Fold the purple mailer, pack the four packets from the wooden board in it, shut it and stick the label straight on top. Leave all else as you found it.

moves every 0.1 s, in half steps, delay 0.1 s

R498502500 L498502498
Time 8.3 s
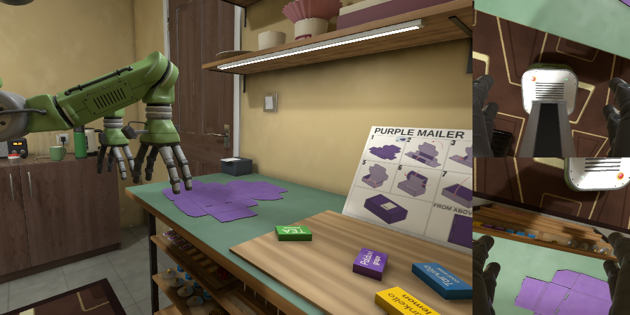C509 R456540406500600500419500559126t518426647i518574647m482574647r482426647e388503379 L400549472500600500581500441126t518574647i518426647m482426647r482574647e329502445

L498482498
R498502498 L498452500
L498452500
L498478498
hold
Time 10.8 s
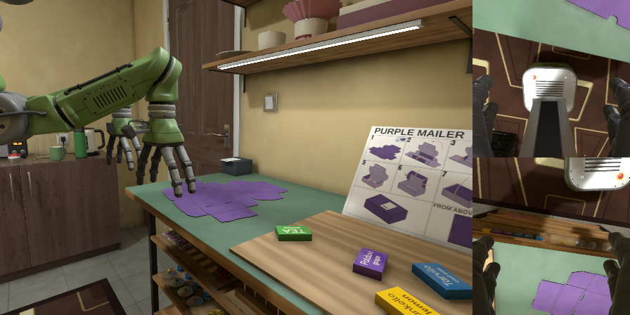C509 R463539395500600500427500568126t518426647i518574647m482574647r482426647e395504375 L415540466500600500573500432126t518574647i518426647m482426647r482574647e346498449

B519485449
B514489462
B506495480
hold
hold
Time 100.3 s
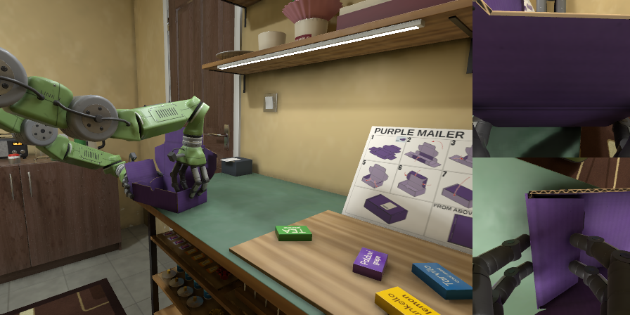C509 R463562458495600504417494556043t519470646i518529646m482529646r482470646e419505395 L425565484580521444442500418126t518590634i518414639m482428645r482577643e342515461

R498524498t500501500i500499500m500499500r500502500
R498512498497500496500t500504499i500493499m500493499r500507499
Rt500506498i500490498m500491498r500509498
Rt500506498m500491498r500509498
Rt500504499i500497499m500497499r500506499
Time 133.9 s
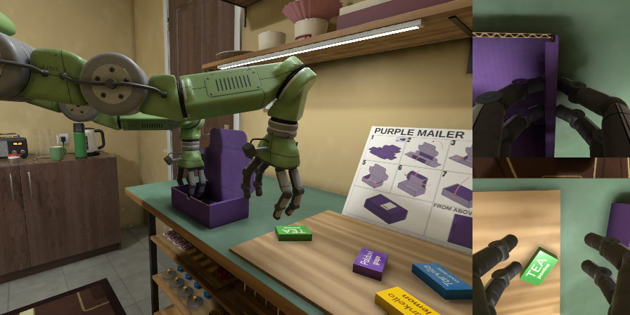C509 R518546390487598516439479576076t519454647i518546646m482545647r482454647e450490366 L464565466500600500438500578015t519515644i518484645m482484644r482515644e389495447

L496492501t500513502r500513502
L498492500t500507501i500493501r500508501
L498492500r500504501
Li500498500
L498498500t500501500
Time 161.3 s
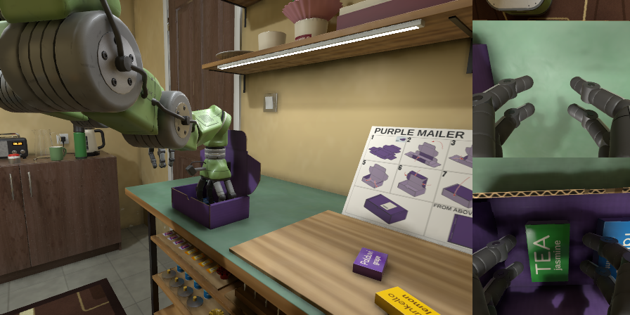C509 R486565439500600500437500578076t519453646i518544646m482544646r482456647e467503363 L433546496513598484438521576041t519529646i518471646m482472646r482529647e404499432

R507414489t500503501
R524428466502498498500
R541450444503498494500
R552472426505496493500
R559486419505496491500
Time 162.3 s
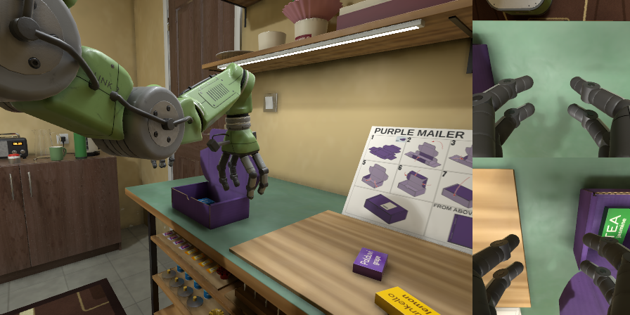C509 R509545409510599509434500575072t519456647i518544646m482544646r482456647e466506337 L433546496513598484438521576041t519529646i518471646m482472646r482529647e404500433

R573500429499494496500
R575502433500494498500
R578502437498494498500
R581502442496492499500
R583502446494492499500
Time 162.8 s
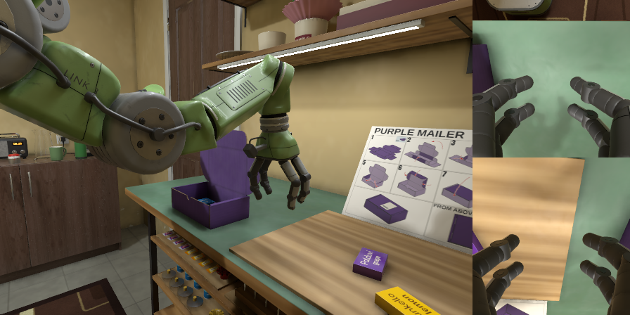C509 R530544391511599510429501571072t519456647i518544646m482544646r482456647e471507333 L433546496513598484438521576041t519529646i518471646m482472646r482529647e404500433

R585504446494492501500
R586502448496492501500
R584502448496492501500
R583504446494492501500
R585504446494492501500
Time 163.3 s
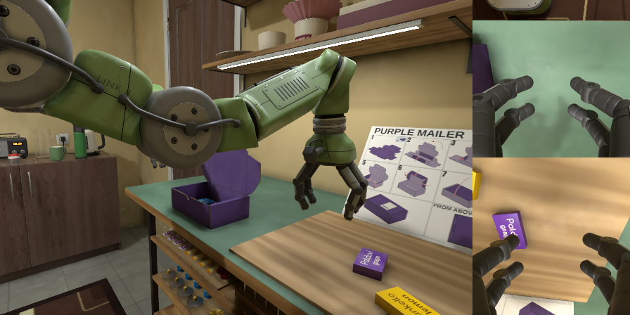C509 R553545377508599506424503565072t519456647i518544646m482544646r482456647e485504335 L433546496513598484438521576041t519529646i518471646m482472646r482529647e404500433

R580502451496492501500
R548500469
R515500490
hold
hold
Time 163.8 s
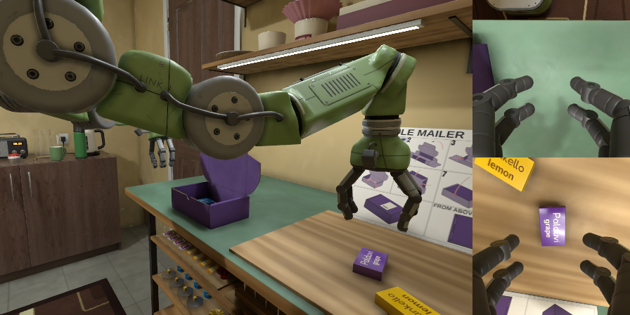C509 R566545368507600504421503561072t519456647i518544646m482544646r482456647e493502335 L433546496513598484438521576041t519529646i518471646m482472646r482529647e404500433

hold
hold
hold
hold
R500502498
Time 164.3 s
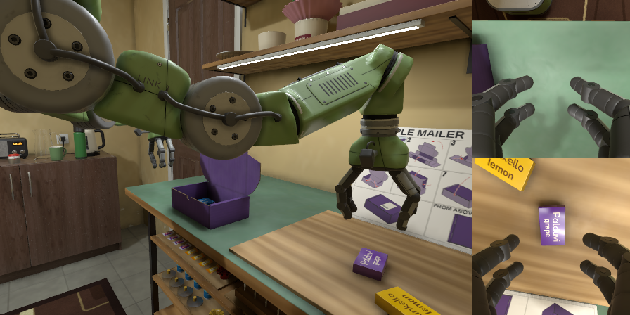C509 R566545369508600504421504561072t519456647i518544646m482544646r482456647e493502335 L433546496513598484438521576041t519529646i518471646m482472646r482529647e404500433

hold
hold
R500532498497498505500t500505500i500495500m500495500r500505500
R500564500495498509500
R502572500495498509500t500505500i500495500m500495500r500505500
R502568500497498508500t500505500i500495500m500495500r500505500
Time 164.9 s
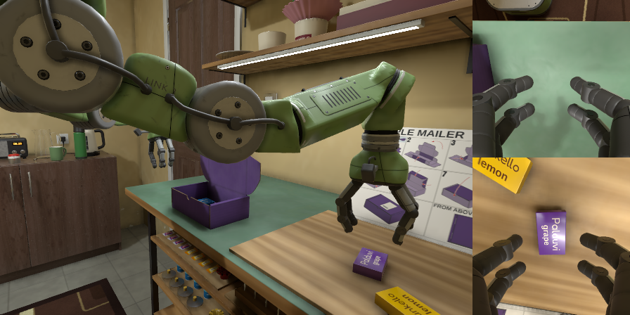C509 R566555368502600501420501560063t519461647i518540646m482539646r482461647e495504337 L433546496513598484438521576041t519529646i518471646m482472646r482529647e404500433

R500560498499498504500t500505500i500495500m500495500r500505500
R497550496t500505500i500495500m500495500r500505500
R498536498t500505500i500495500m500495500r500505500
R498524498t500506500i500495500m500495500r500505500
R500512498t500506500i500495500m500495500r500505500
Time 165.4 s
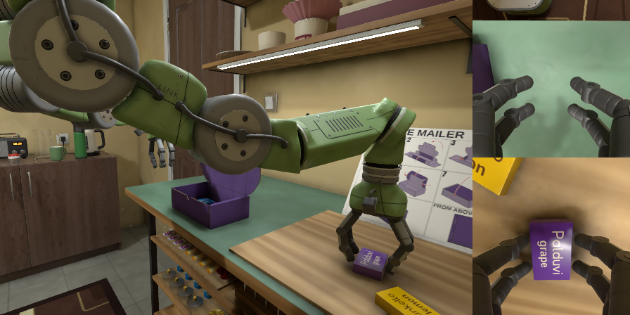C509 R566567368500600500419500559048t519469647i518533646m482532647r482468647e496507337 L433546496513598484438521576041t519529646i518471646m482472646r482529647e404500432

Rt500506500i500495500m500495500r500505500
R500502500t500500499i500501500m500499500r500501500
Rt500506498i500492498m500492498r500507498
Rt500512496i500484496m500484496r500515496
R500498498t500516496i500478494m500479494r500521494
R500478498
R498452498
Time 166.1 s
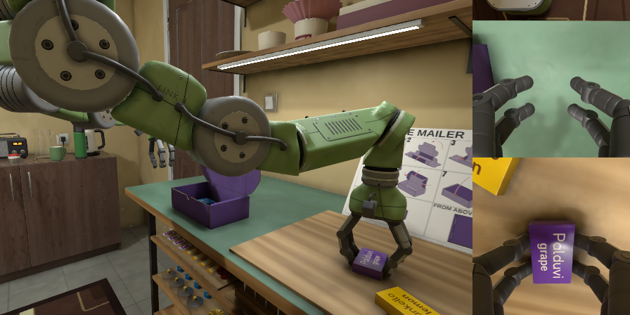C509 R566567368500600500419500559043t519472646i518531646m482530646r482471646e496507337 L433546496513598484438521576041t519529646i518471646m482472646r482529647e404500433

R498430498m500479494
R494420503502500498500
R472430514503504495500
R445448528503508495500
R429472540506510497500
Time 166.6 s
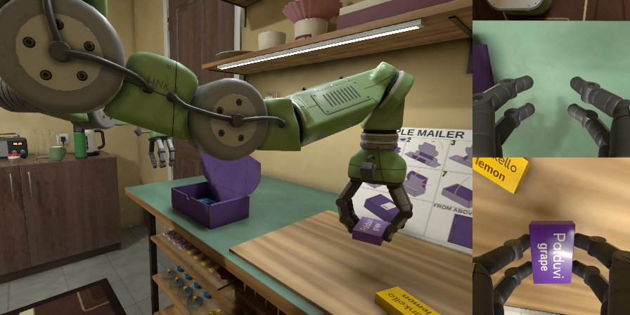C509 R562548371503600502421501561043t519472646i518531646m482530646r482471646e490502336 L433546496513598484438521576041t519529646i518471646m482472646r482529647e404500433

R420492547508512497500
R414502550507512495500
R414502550507512495500
R414502548508512497500
R416504548508512497500e454508490
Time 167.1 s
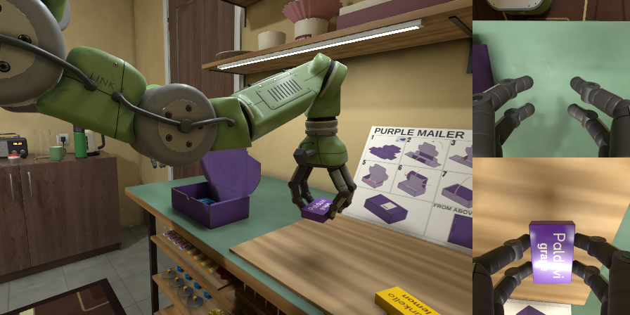C509 R541546384510599508428502569043t519472646i518531646m482530646r482471646e474505334 L433546496513598484438521576041t519529646i518471646m482472646r482529647e404500433

R416504550506512497500e461508493
R416502552506512497500e467502496
R421502557506508497500e476496503
R424504561504506499500e486494514
R428502564501506504500e496490527
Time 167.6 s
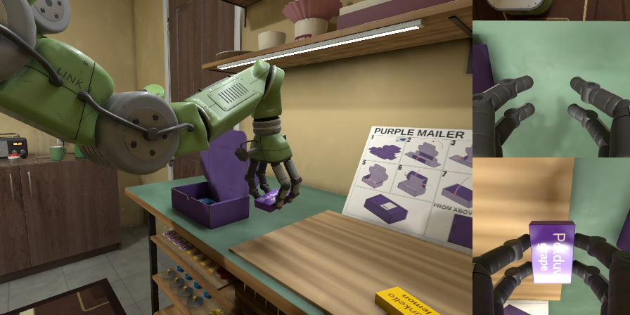C509 R519546400515598511435501576043t519472646i518531646m482530646r482471646e465507333 L433546496513598484438521576041t519529646i518471646m482472646r482529647e404500433

R433502568499504506500
R437504571497502506500
R439504573497500506500
R440502575497500506500
R442502575497500508500
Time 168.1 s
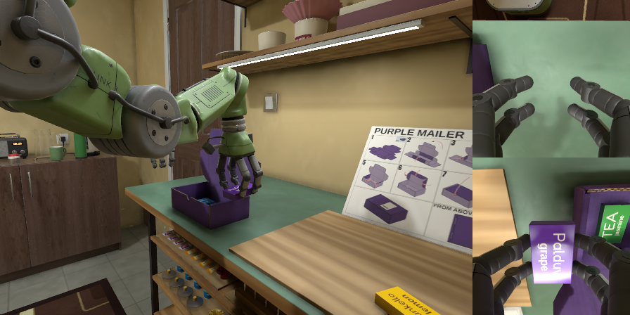C509 R501546419511599507437501578043t519472646i518531646m482530646r482471646e466502347 L433546496513598484438521576041t519529646i518471646m482472646r482529647e404500433

R442502575497498508500
R442502575497498508500
R442500575497500506500
R442500575497500506500
R442502575497500506500
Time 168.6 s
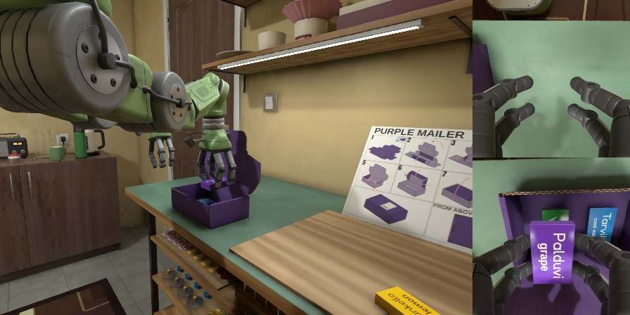C509 R484547441504600502437501578043t519472646i518531646m482530646r482471646e465494366 L433546496513598484438521576041t519529646i518471646m482472646r482529647e404500432

R445502568497500506500
R465500541
hold
R502500498502500502500
hold
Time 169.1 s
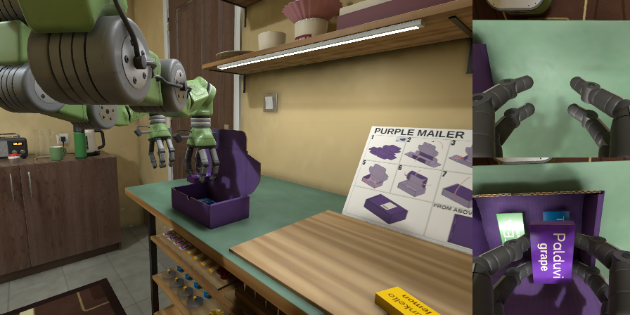C509 R475547453501600499437501578043t519472646i518531646m482530646r482471646e464489376 L433546496513598484438521576041t519529646i518471646m482472646r482529647e404500432

hold
R499534496
R499562496
R501570496
R502562498502498500500
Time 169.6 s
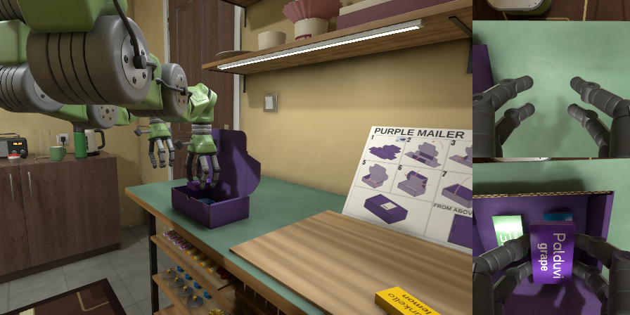C509 R475555452500600499437500578043t519472646i518531646m482530646r482471646e464493376 L433546496513598484438521576041t519529646i518471646m482472646r482529647e404500432

R501548496
R499528496
R499514496
hold
hold
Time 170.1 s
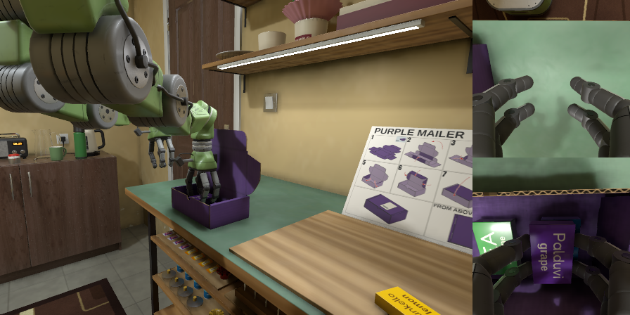C509 R475564452500600500437500577043t519472646i518531646m482530646r482471646e464495376 L433546496513598484438521576041t519529646i518471646m482472646r482529647e404500432

hold
hold
hold
R499500496
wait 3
Rt500507498i500489498m500489498r500510498
Rt500499500i500499500m500499500r500501500
Ri500501500m500501500r500499500
Rt500499500i500502500m500502500r500499500
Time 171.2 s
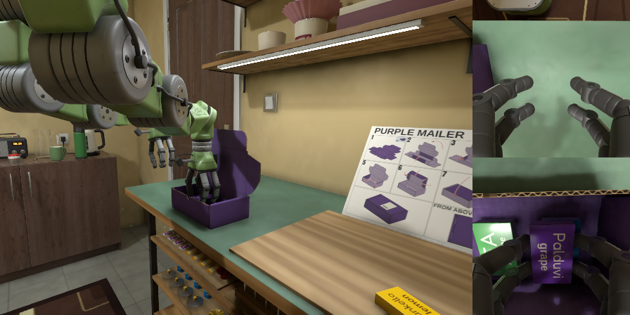C509 R475564452500600500437500577046t519470647i518532646m482532647r482469647e464496375 L433546496513598484438521576041t519529646i518471646m482472646r482529647e404500432

Rt500499500i500502500m500502500r500498500
Rt500498500i500502500m500502500r500498500
Rt500491500i500508500m500508500r500492500
Rt500487500i500512500m500512500r500488500
Ri500509500m500509500
Ri500504500
hold
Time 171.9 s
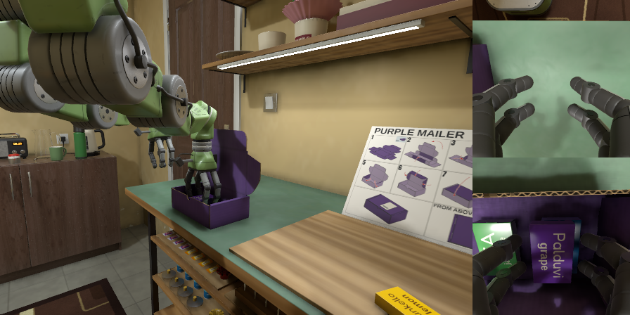C509 R475564452500600500437500577071t519457647i518544646m482543647r482458647e464496375 L433546496513598484438521576041t519529646i518471646m482472646r482529647e404500432

hold
R500486498e500496502
R500462498e500490502
R503440494
R510422484500498500500
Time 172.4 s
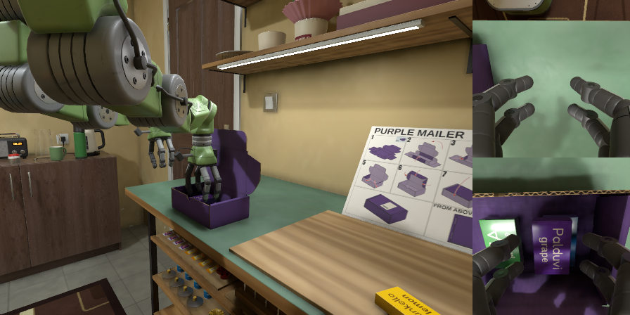C509 R475556452500600500437500577071t519457647i518544646m482544647r482457647e464494375 L433546496513598484438521576041t519529646i518471646m482472646r482529647e404500432

R525432464500494498500
R544462439501490496500
R558486421503488494500
R561494417503488494500
R561498419501488494500
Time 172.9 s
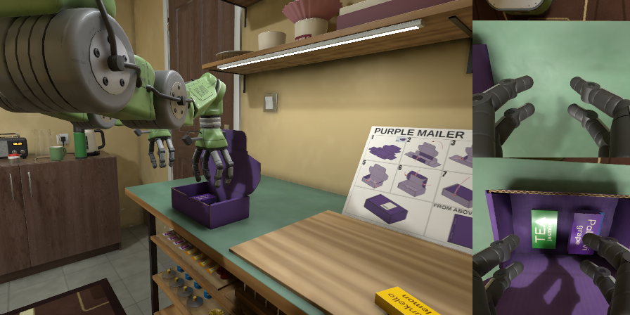C509 R487546436504600504430500572071t519457647i518544646m482544647r482457647e466497359 L433546496513598484438521576041t519529646i518471646m482472646r482529647e404500433

R561498419501488494500
R561498419501486494500
R561498417503486494500e502524441 Le500492502
R563498417503488494500
R563500417501486492500
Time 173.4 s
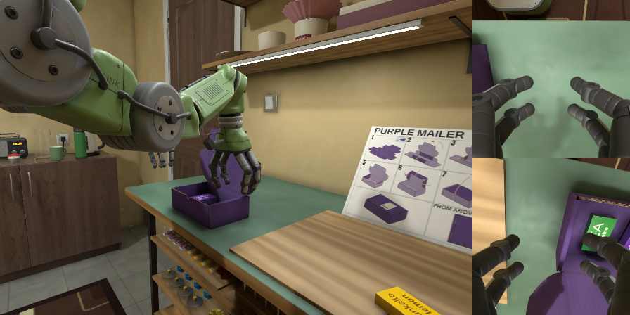C509 R504544414509599508422502562071t519457647i518544646m482544647r482457647e466504342 L433546496513598484438521576041t519529646i518471646m482472646r482529647e404499433

R563498419501484494500
R563500419499482494500
R566502422497478496500
R568502424495476497500
R570502426495474497500
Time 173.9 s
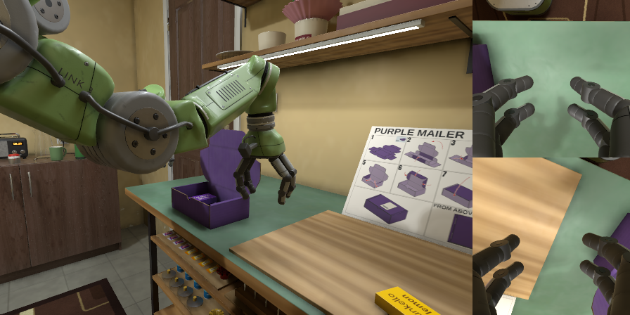C509 R522544393511599510411505546071t519457647i518544646m482544647r482457647e467507332 L433546496513598484438521576041t519529646i518471646m482472646r482529647e404499433

R570504426494470497500
R570504426492468497500
R570502426492468497500
R568502426492466499500
R566504424492466499500
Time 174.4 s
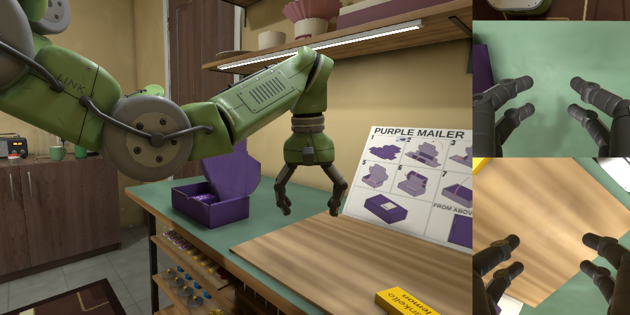C509 R541544374509599508402508517071t519457647i518544646m482544647r482457647e474508330 L433546496513598484438521576041t519529646i518471646m482472646r482529647e404499433

R562504421492468497500
R555502416494468497500
R550502410494468497500
R546504409492468497500
R544504407492466497500
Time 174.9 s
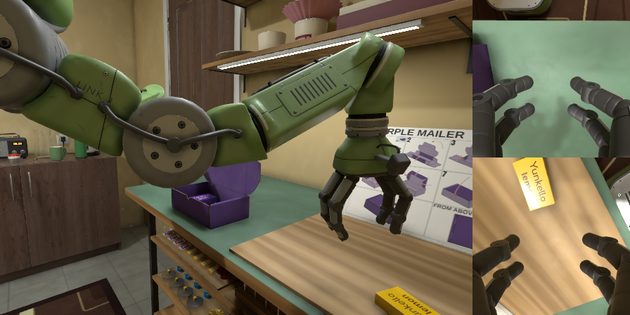C509 R557544350508600504401509485071t519457647i518544646m482544647r482457647e482509327 L433546496513598484438521576041t519529646i518471646m482472646r482529647e404499433

R548502411492466499500
R539502432494476499500
R518502467496488499500
hold
Re502508502
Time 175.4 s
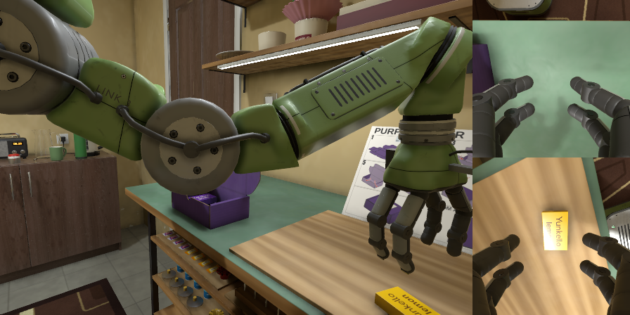C509 R564545336508600502406508467071t519457647i518544646m482544647r482457647e487509324 L433546496513598484438521576041t519529646i518471646m482472646r482529647e404499433

R498500500500502498500
hold
hold
hold
hold
R498504500
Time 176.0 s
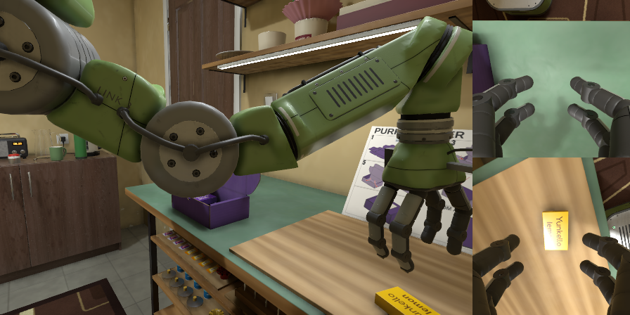C509 R564544336509600501406509467071t519457647i518544646m482544647r482457647e487510324 L433546496513598484438521576041t519529646i518471646m482472646r482529647e404499433

hold
hold
hold
R500534498499498506500t500505500i500495500m500495500r500505500
R500564498497498510500
R500574498497498510500t500505500i500495500m500495500r500505500
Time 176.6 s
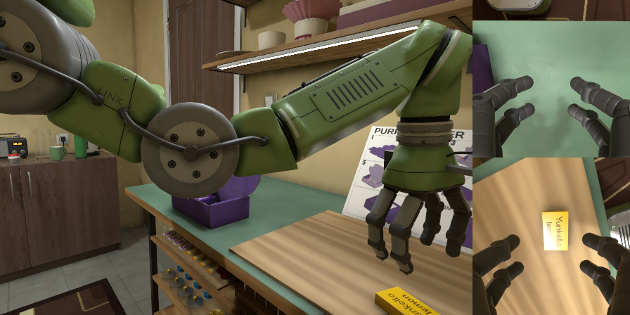C509 R564550336505600501406505467067t519459647i518542646m482541647r482459647e488512324 L433546496513598484438521576041t519529646i518471646m482472646r482529647e404499433

R500568498499498508500t500505500i500495500m500495500r500505500
R498560498t500505500i500495500m500495500r500505500
R498550498500500500500t500505500i500495500m500495500r500505500
R498536498t500505500i500495500m500495500r500505500
R498524498t500505500i500495500m500495500r500505500
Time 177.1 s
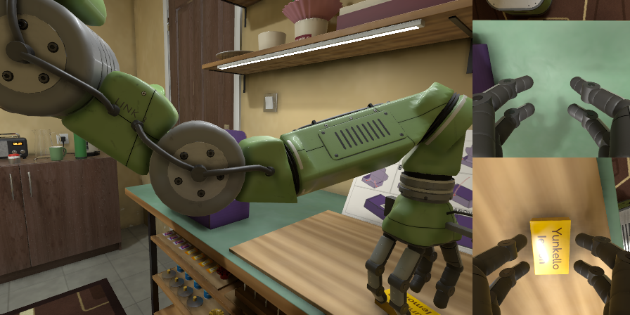C509 R564566336499600500406499466052t519467647i518534646m482534647r482466647e489516324 L433546496513598484438521576041t519529646i518471646m482472646r482529647e404499433

R498514498t500505500i500495500m500495500r500505500
Rt500505500i500495500m500495500r500505500
Rt500502499i500497499m500497499r500503499
Rt500507498i500489498m500489498r500511498
Rt500513496i500481495m500481495r500518495
R500498500t500515496i500479494m500479494r500521494
R500476500
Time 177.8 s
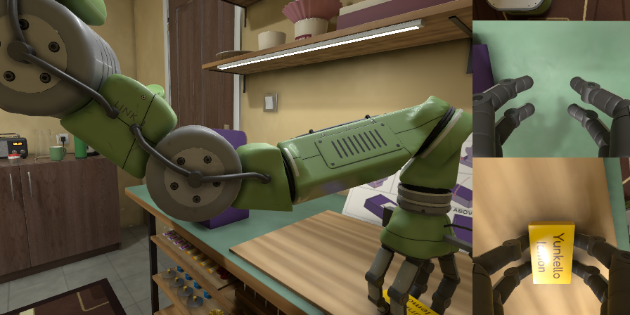C509 R564568336500600500406500466043t519471646i518530646m482530646r482471646e488516324 L433546496513598484438521576041t519529646i518471646m482472646r482529647e404499433

R500450498
R498426498
R493416505502504498500
R479430525504516497500
R462456546504526499500
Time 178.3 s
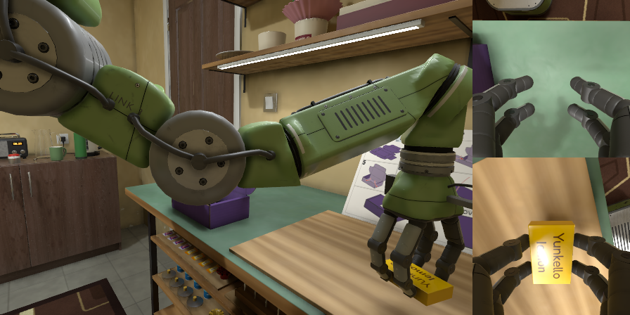C509 R563550338502600501405502468043t519472646i518530646m482529646r482471646e488510325 L433546496513598484438521576041t519529646i518471646m482472646r482529647e404499433

R454480559506532499500e469488512
R450494561508536501500e465496511
R448502564508538501500
R450504563508538501500
R450504563508536501500
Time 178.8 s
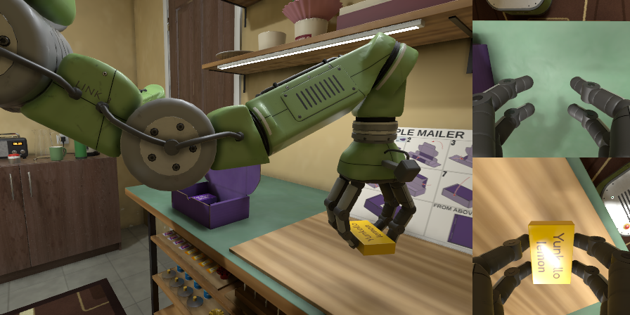C509 R550546354505600505400505500043t519472646i518530646m482529646r482471646e477509327 L433546496513598484438521576041t519529646i518471646m482472646r482529647e404499433

R450502561508536499500
R448502562508536499500
R450502561508536501500
R452502561508536501500
R450502563508536501500
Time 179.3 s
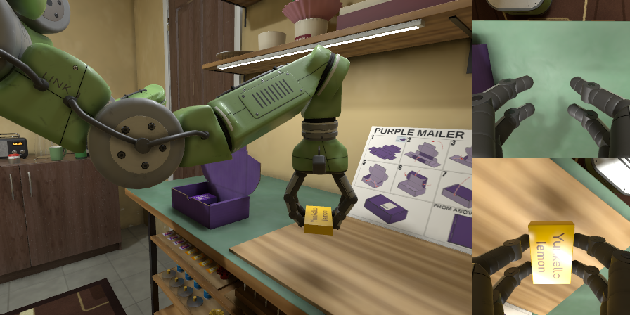C509 R537546372508599510406504535043t519472646i518530646m482529646r482471646e468509327 L433546496513598484438521576041t519529646i518471646m482472646r482529647e404499433

R450502561508536499500
R450502561508536499500
R447500566508536501500
R441502573506534501500
R440502575504530501500e502492528
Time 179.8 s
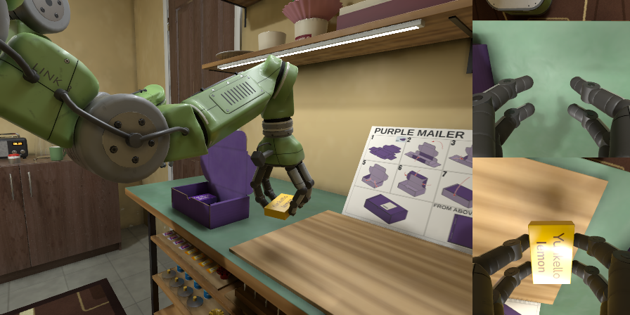C509 R523546390513598512424502565043t519472646i518530646m482529646r482471646e464507329 L433546496513598484438521576041t519529646i518471646m482472646r482529647e404499433

R440500579503524504500e507490537
R440504579499518506500
R438504579497510508500
R438502579495504511500
R438502579495502511500
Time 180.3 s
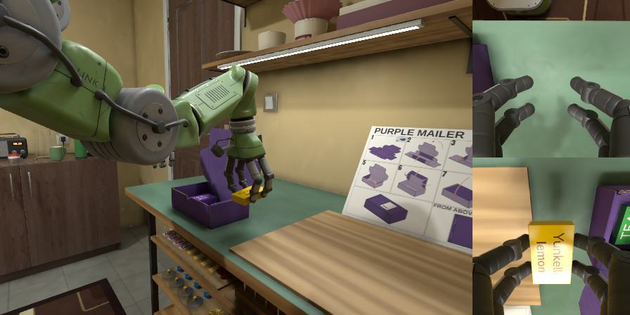C509 R506546413511599508437501577043t519472646i518530646m482529646r482471646e466503342 L433546496513598484438521576041t519529646i518471646m482472646r482529647e404499433

R440502579495500509500
R440502579493500511500
R438502579493500511500
R443502572495498509500
R466502543499498506500
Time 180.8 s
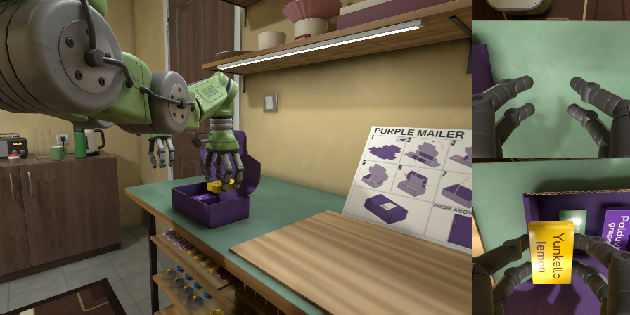C509 R489547435502600500437501578043t519472646i518530646m482529646r482471646e467495363 L433546496513598484438521576041t519529646i518471646m482472646r482529647e404499432

R489500512
hold
hold
hold
hold
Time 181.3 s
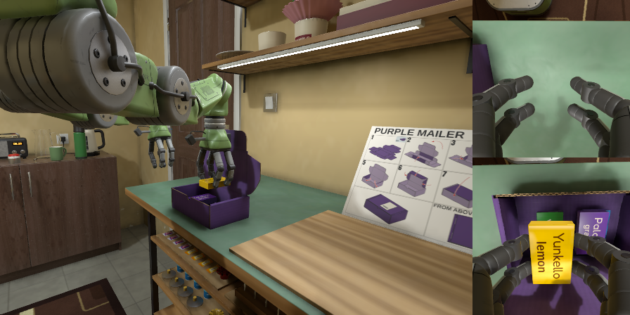C509 R486547438500600500437500578043t519472646i518530646m482529646r482471646e467494364 L433546496513598484438521576041t519529646i518471646m482472646r482529647e404499432

R500532500
R500562498
R501570496
R501562496
R501546496
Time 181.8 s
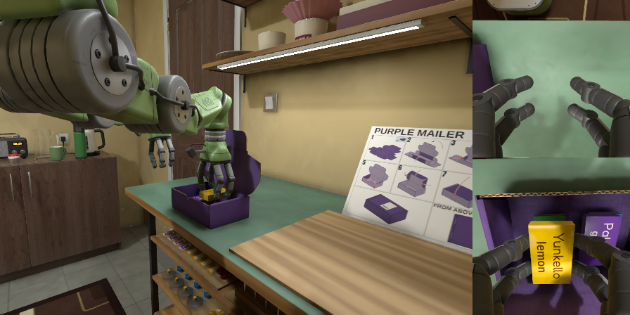C509 R486559439500600500437500578043t519472646i518530646m482529646r482471646e467499364 L433546496513598484438521576041t519529646i518471646m482472646r482529647e404499432

R499528496
R500514498
hold
hold
hold
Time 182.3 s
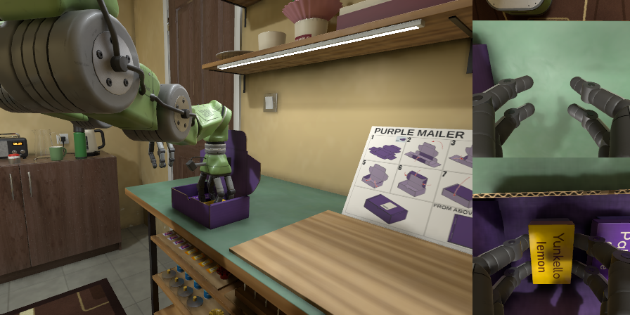C509 R486564438500600500437500577043t519472646i518530646m482529646r482471646e467501363 L433546496513598484438521576041t519529646i518471646m482472646r482529647e404499432

hold
hold
R499500496
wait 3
Rt500507499i500490498m500490498r500510498
Rt500501500i500499500m500499500r500501500
Rt500499500i500501500m500501500r500499500
Rt500499500i500501500m500501500r500499500
Rt500498500i500502500m500502500r500498500
Rt500498500i500502500m500502500r500498500
